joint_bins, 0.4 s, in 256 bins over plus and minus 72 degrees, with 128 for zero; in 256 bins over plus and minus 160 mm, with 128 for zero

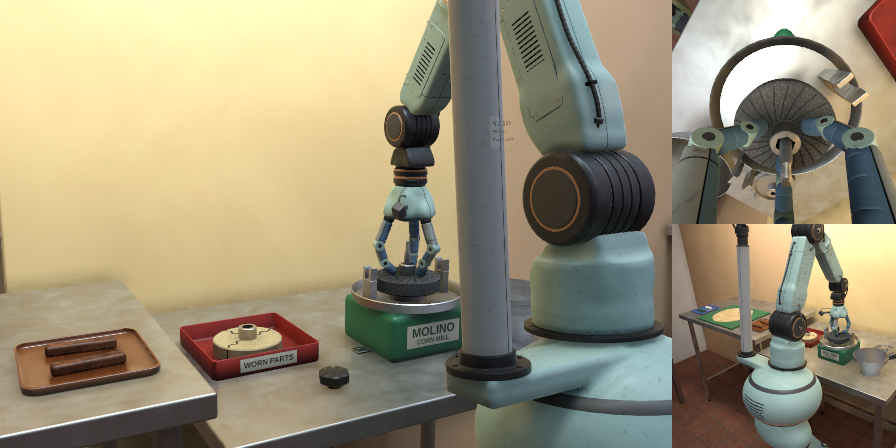R joints -2 11 127 -1 34 -13, 357 12 944, 0 0 -100, 96 26 0, 41, tips 0 -28 146, 26 15 146, -25 14 146. Torso joints 275. Base. Camera -623 664 1232, 87 -45 -18, -46 -89 1

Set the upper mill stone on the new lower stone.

128 119 125 128 140 128 89 128 125 129 129 128 128 126 130 128 128 128 128 128
